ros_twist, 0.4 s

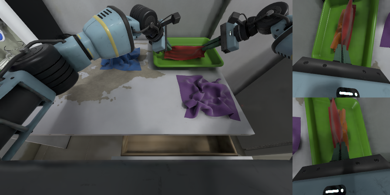R 715 -289 200, 40 59 -71, 87 0 50, 4. L 715 -112 200, 41 -58 -70, -86 0 -50, 3. Base. Head 0 57. Camera 234 0 497, 54 0 -84, 0 -100 0

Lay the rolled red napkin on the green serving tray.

right_twist: {linear: {x: -0.009, y: -0.001, z: -0.006}, angular: {x: 0.00, y: 0.00, z: 0.00}}
right_gripper: {position: 0.005}
left_twist: {linear: {x: -0.009, y: -0.001, z: -0.005}, angular: {x: 0.00, y: 0.00, z: 0.00}}
left_gripper: {position: 0.004}
cmd_vel: {linear: {x: 0.000, y: 0.000}, angular: {z: 0.000}}
head: {pan: 0.00, tilt: 0.00}
